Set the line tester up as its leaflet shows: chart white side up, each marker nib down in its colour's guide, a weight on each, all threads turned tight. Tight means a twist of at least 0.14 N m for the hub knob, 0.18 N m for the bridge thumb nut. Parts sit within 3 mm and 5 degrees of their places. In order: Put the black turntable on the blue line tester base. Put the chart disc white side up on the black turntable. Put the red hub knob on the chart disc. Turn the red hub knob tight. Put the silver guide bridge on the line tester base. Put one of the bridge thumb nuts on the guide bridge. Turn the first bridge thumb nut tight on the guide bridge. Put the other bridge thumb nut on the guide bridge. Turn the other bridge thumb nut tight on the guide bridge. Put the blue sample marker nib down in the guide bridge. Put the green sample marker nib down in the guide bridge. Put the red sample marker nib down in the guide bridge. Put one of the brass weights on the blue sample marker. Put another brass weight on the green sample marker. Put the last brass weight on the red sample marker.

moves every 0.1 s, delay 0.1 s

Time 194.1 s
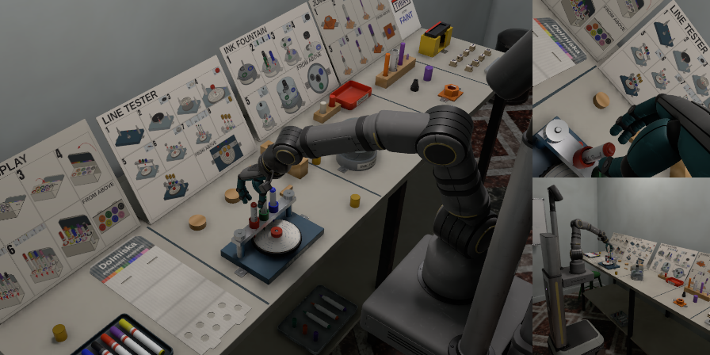C539 R493731520504600498423505564028t512519605i520559606m505559605e579656474

R526490552500513501500
R529495558500514501500
R530497559501514501500
R530500559501514500500e489504508
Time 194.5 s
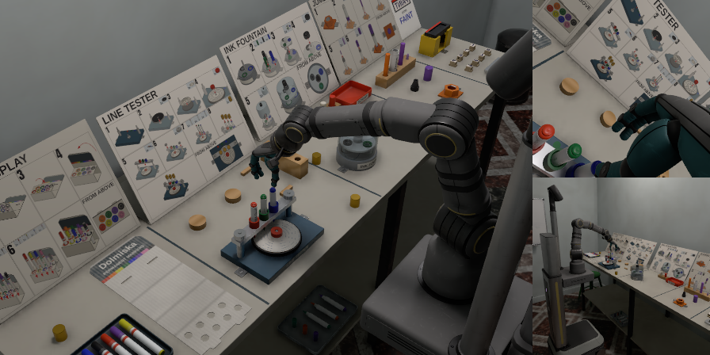C539 R501727536503600497433504575038t512514605i520564606m505564605e581655478

R529502559501514500500
R529504559501514500500
R530506559501514501500
R530508559501514501500
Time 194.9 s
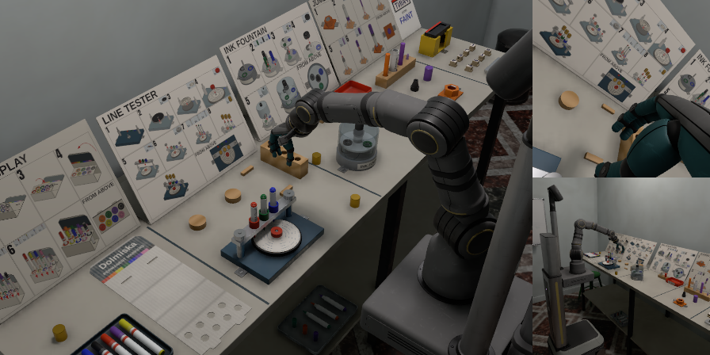C539 R511727557503600497447504585038t512514605i520564606m505564605e576657482

R530511558501514501500
R529514558501514501500
R528516557501514501500
R528520556501514500500
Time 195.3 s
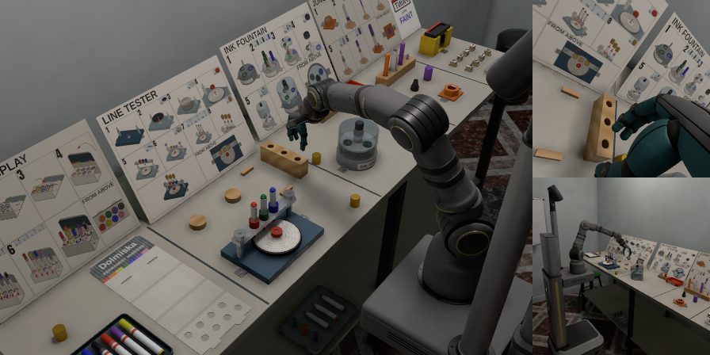C539 R521731578501600498463503593038t512514605i520564606m505564605e570660490

R527525554502514500500
R526533549502514500500
R522538544502514501500
R516539532501512501500
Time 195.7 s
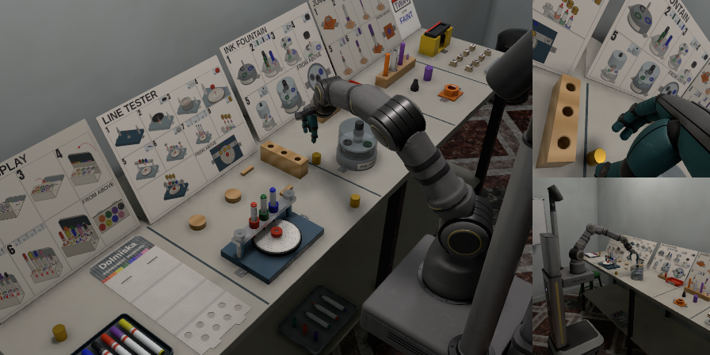C539 R531739597501600499479501598038t512514605i520564606m505564605e563668502

R510535520501509501500
R504525509501506500500
R502515503
R500507501501502500500
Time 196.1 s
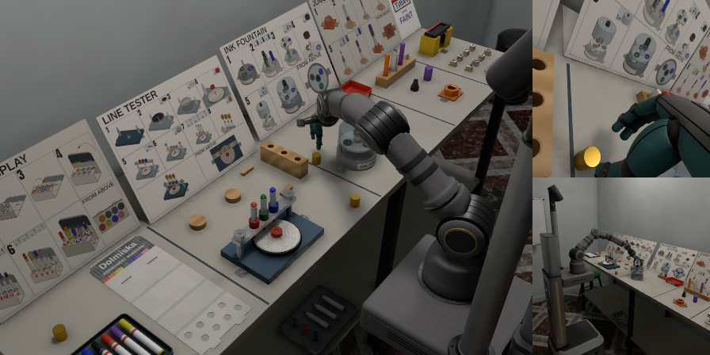C539 R535752606500600499492501600038t512514605i520564606m505564605e558676510

hold
hold
hold
hold
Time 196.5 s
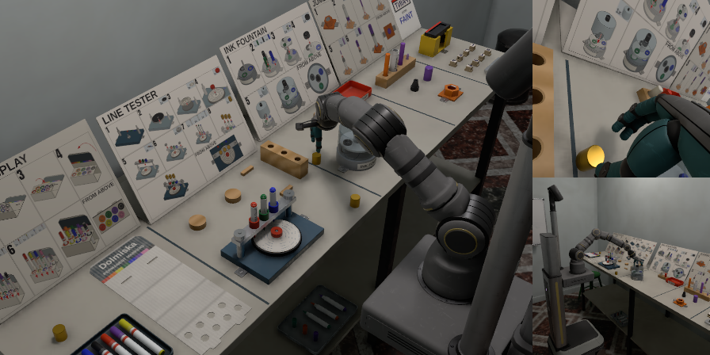C539 R535754606500600500493500600038t512514605i520564606m505564605e557678510

hold
hold
R500500499
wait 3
R501512500
R501524500t500503500i500497500m500497500
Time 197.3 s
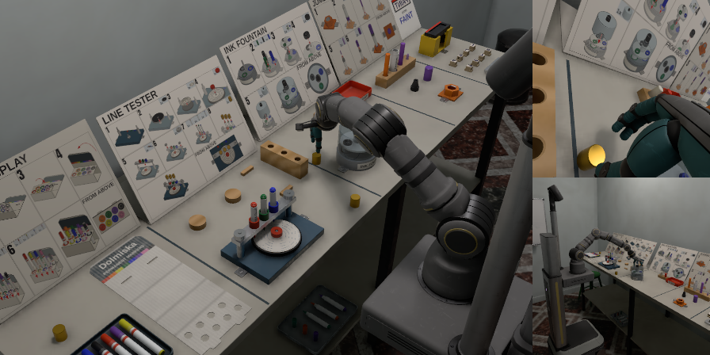C539 R535754606500600500493500600038t512514605i520564606m505564605e557677510

R501530501t501505499i500497499m500498499
R500525501t500503500i500498500m500498500
R501517500t500501500
R500510500
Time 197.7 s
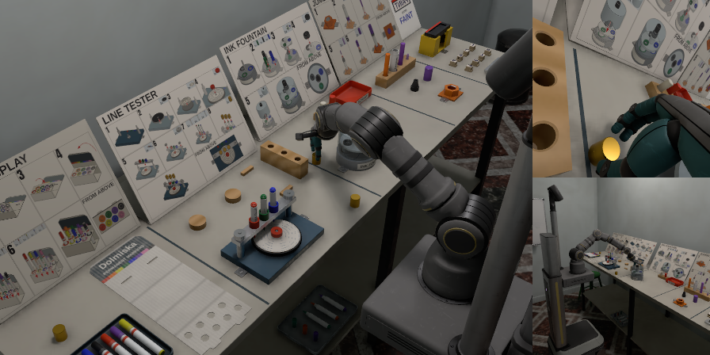C539 R535763606500600500493500600032t513517604i520562605m505562605e556681512

R500505500
hold
hold
Rt500503500i500496500m500497500
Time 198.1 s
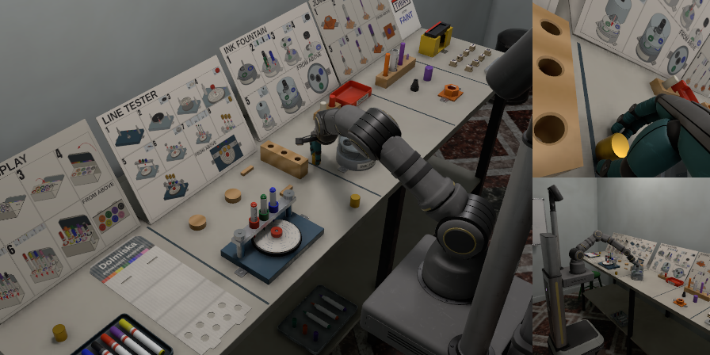C539 R535765606500600500493500600032t513517604i520562606m505562605e556682513

Rt500505500i500494500m500495500
Ri500494500m500495500
Rt500504500i500493500m500495500
Rt500504500i500493500m500495500
Rt500499500i500498499m500495500
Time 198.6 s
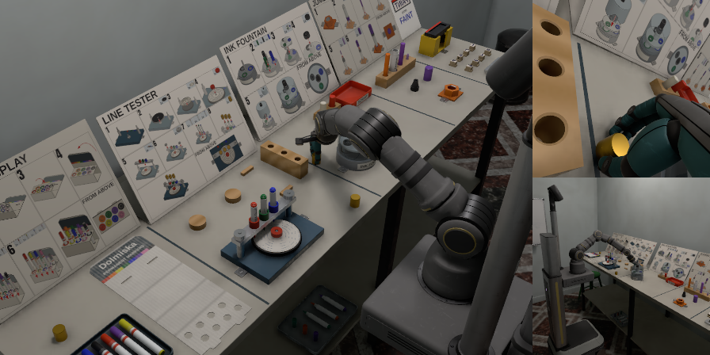C539 R535765606500600500493500600023t513521605i520556606m505557605e556682513

Rt500504499i499497499m500499499
Rt501508498i499497499m500499499
hold
Rt501508498i500496499m500498499
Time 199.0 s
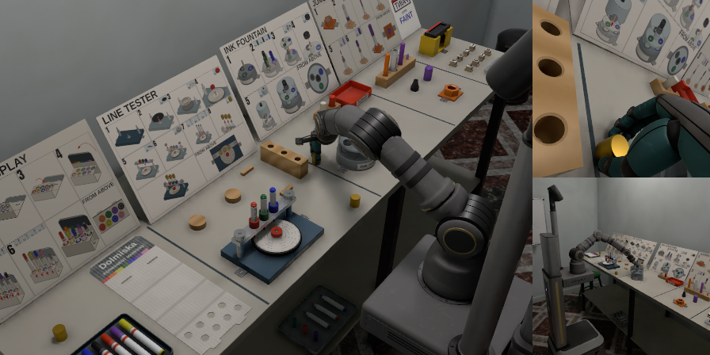C539 R535765606500600500493500600021t513521605i520554606m505555605e556682513

Rm500497499
hold
Ri499496499
hold
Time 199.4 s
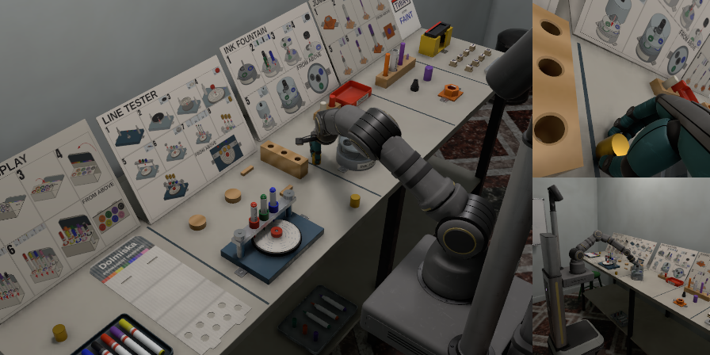C539 R535765606500600500493500600020t513522604i521554606m505556605e556682513

R501499500
R501493500
R501485500500498500500e502494495
R501471499500492500500
R502458497500485500500
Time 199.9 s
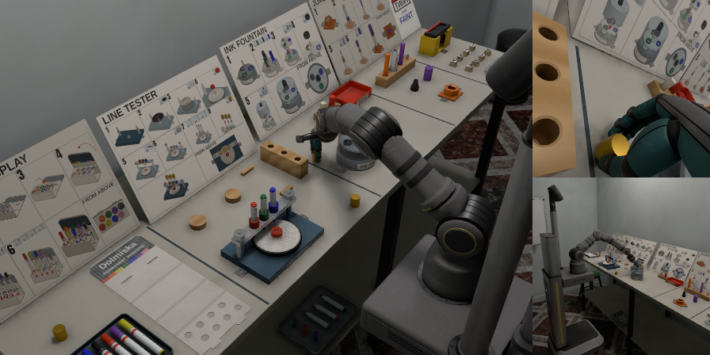C539 R536762606500600500492500600020t513522604i520554606m505556605e556681512

R506445493500478500500
R511438487500473500500
R517436480499470500500
R522438474499469500500
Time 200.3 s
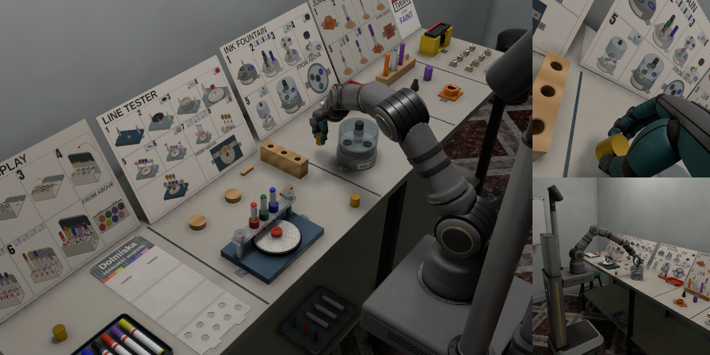C539 R538744603500600500466500594020t513522604i520554606m505556605e568669510

R527443467499468500500
R531448461500468500500
R535456456500468500500
R537465454499470500500
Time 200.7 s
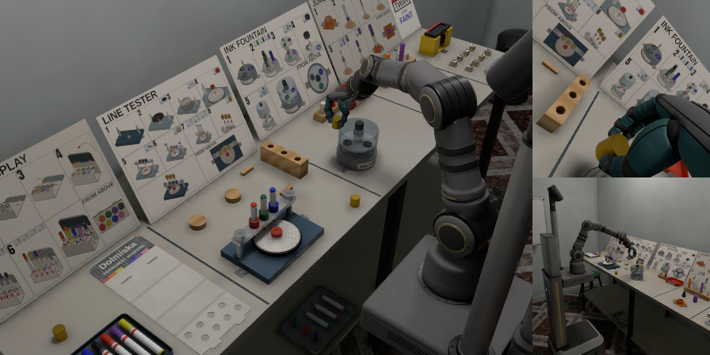C539 R548724591500600501433499574020t513522604i520554606m505556605e587657503

R533477458498474500500
R527489465498479500500
R517498477499486500500
R509503488499491500500
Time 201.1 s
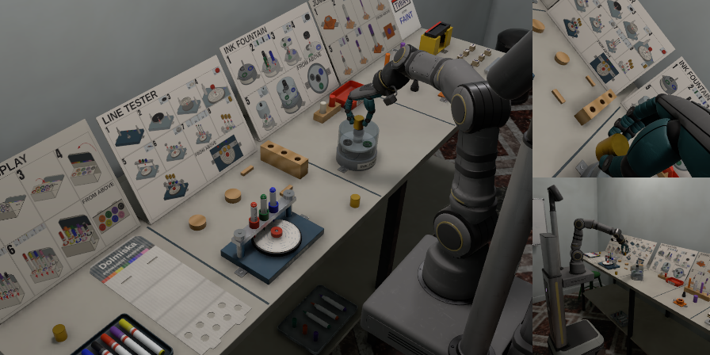C539 R559716577500600501414500550020t513522604i520554606m505556605e598653492

R504504496
hold
hold
hold
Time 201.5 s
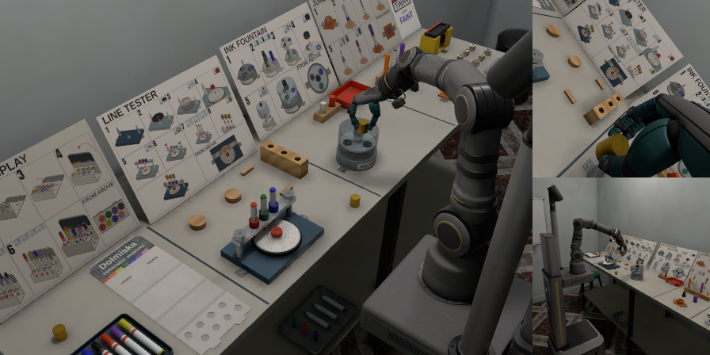C539 R561717575500600500411500546020t513522604i520554606m505556605e600652491

hold
B500503500
B501511500
B503523500
B504536500
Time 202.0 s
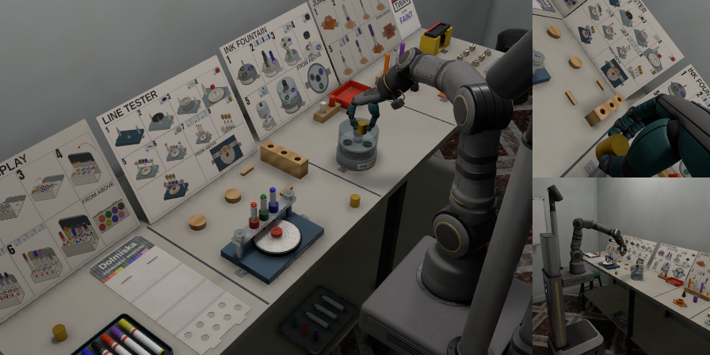C539 R559717573500600500411500546020t513522604i520554606m505556605e598652490

B505546500
B506555499
B507561499
B507566499
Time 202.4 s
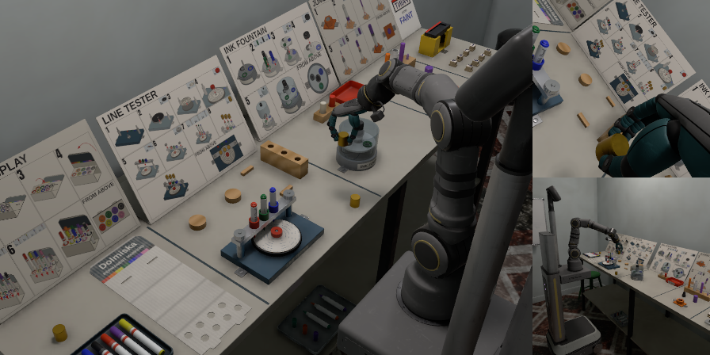C539 R545717559500600500411500546020t513522604i520554606m505556605e585652477

B508568500
B508567500
B507563500
B506557499
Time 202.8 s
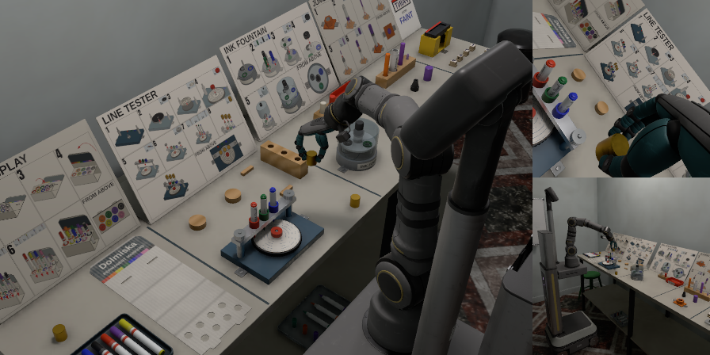C539 R524717540500600500411500546020t513522604i520554606m505556605e565652458

B505549499
B504539500
B503528500
B502516500
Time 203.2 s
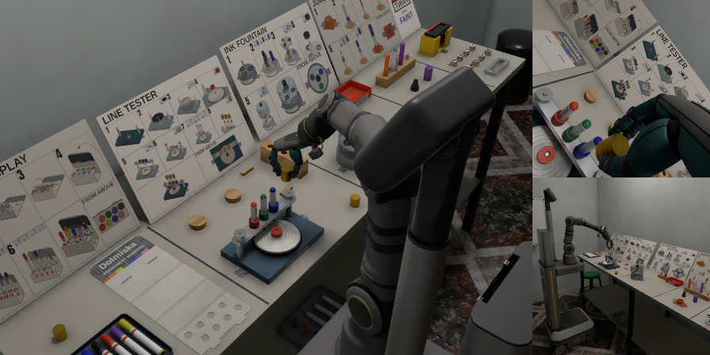C539 R510717526500600500411500546020t513522604i520554606m505556605e550652444

hold
hold
hold
hold
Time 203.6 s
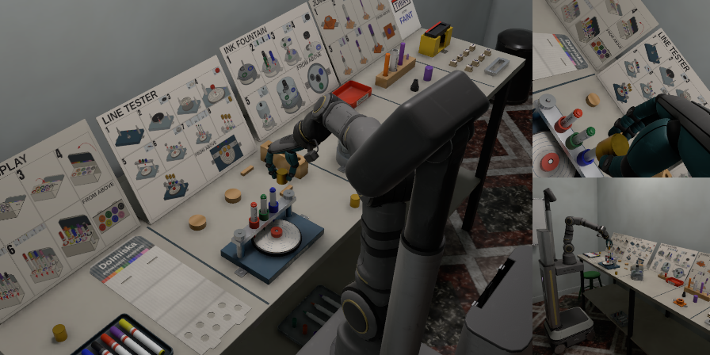C539 R509717525500600500411500546020t513522604i520554606m505556605e547652441

hold
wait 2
R491501513501500501500
R483503524
R483508525501500501500
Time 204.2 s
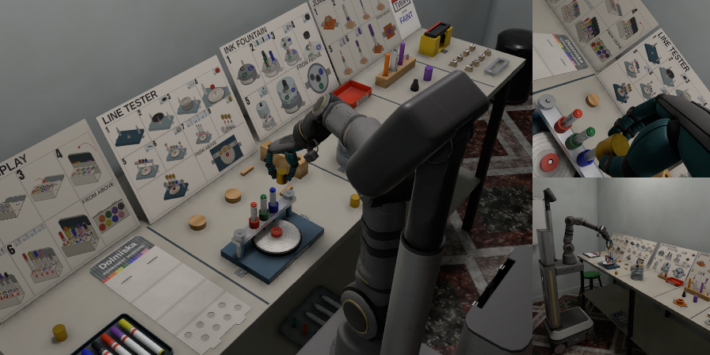C539 R508717526500600500411499546020t513522604i520554606m505556605e547652442

R489511516501500501500
hold
R499504501
hold
